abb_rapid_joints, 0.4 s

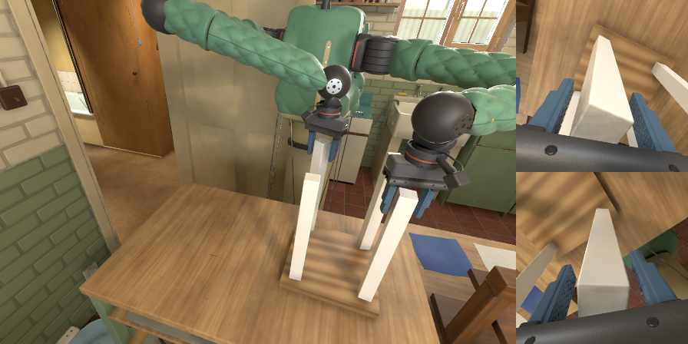R joints 104 13 -106 117 -84 72 117, 542 155 350, 0 0 -100, -26 -96 0, 60. L joints 89 63 -91 111 88 -88 -116, 723 372 351, 0 0 -100, 28 -96 0, 60. Torso joints 929. Camera 1242 252 700, -78 -34 -53, -41 91 3
T_ROB_R: MoveAbsJ [104.3,12.6,-106.0,117.5,-83.6,72.0,117.3], vmax, fine, tool0;
T_ROB_R: g_MoveTo 59.8;
T_ROB_L: MoveAbsJ [88.7,63.4,-90.7,111.0,88.2,-88.3,-116.4], vmax, fine, tool0;
T_ROB_L: g_MoveTo 59.9;
Set_torso [928.6];

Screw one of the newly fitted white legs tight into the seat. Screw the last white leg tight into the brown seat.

T_ROB_R: MoveAbsJ [102.3,12.9,-104.8,117.5,-85.3,73.8,68.6], vmax, fine, tool0;
T_ROB_L: MoveAbsJ [87.8,63.5,-90.1,110.9,87.9,-88.1,-67.8], vmax, fine, tool0;
Set_torso [933.4];
